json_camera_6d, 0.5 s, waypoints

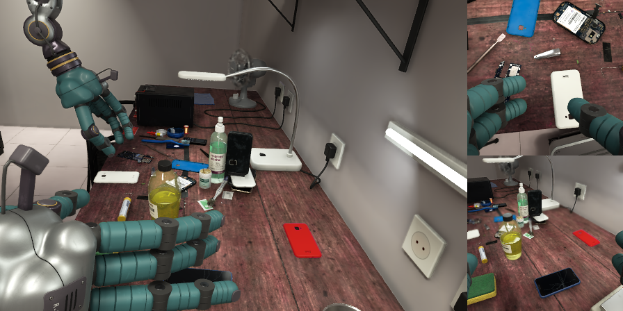R -144 97 477, 37 -8 93, 91 23 -34, 202, tips 0 -119 232, 37 116 235, 0 116 235, -37 165 206. L -371 -43 1008, 39 83 39, 2 42 -91, 61, tips 0 49 232, 37 -41 234, 0 -41 234, -37 -164 207. Camera 525, 9 -90 -43
{"right": {"position": [-0.144, 0.097, 0.477], "rotation": [0.185, -0.970, -0.155, 0.911, 0.229, -0.343], "gripper": 0.202, "thumb": [0.000, -0.119, 0.232], "index": [0.037, 0.116, 0.235], "middle": [0.000, 0.116, 0.235], "ring": [-0.037, 0.165, 0.206]}, "left": {"position": [-0.371, -0.043, 1.008], "rotation": [0.920, -0.363, -0.147, 0.019, 0.415, -0.910], "gripper": 0.061, "thumb": [0.000, 0.049, 0.232], "index": [0.037, -0.041, 0.234], "middle": [0.000, -0.041, 0.234], "ring": [-0.037, -0.164, 0.207]}}

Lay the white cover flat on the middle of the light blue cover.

{"right": {"position": [-0.144, 0.097, 0.478], "rotation": [0.183, -0.971, -0.155, 0.912, 0.227, -0.342], "gripper": 0.202, "thumb": [0.000, -0.119, 0.232], "index": [0.037, 0.116, 0.235], "middle": [0.000, 0.116, 0.235], "ring": [-0.037, 0.165, 0.207]}, "left": {"position": [-0.369, 0.013, 0.986], "rotation": [0.959, -0.280, -0.029, 0.101, 0.437, -0.894], "gripper": 0.059, "thumb": [0.000, 0.045, 0.232], "index": [0.037, -0.042, 0.235], "middle": [0.000, -0.042, 0.235], "ring": [-0.037, -0.165, 0.206]}}
